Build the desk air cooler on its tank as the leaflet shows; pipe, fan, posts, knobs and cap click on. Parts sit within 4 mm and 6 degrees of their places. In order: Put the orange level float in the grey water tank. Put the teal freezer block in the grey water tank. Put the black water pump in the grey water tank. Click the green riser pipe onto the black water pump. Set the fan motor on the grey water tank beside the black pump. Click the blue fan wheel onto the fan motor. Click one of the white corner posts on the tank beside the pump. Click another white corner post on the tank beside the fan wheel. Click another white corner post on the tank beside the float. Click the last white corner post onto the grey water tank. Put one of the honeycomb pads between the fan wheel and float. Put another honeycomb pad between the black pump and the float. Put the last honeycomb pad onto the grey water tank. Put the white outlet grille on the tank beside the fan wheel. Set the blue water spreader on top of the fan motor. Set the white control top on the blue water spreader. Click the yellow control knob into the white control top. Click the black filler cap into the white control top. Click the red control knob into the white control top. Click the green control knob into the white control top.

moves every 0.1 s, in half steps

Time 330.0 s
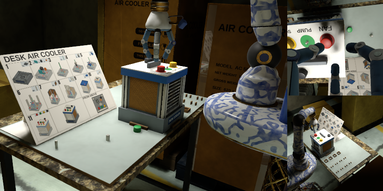C519 R512540470504600505407505463047t500469647i527516646m473516646e587454480

R436502453524544494500
R448522462524542494500
R467560473522536497500
R486596486517528500500
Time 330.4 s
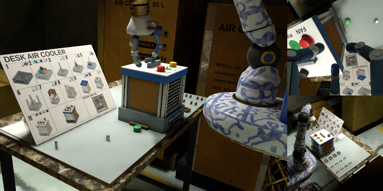C519 R501546462513597519401514495047t500469647i527516646m473516646e567462478

R496618494510516502500
R497626497
R498630499
R500624500
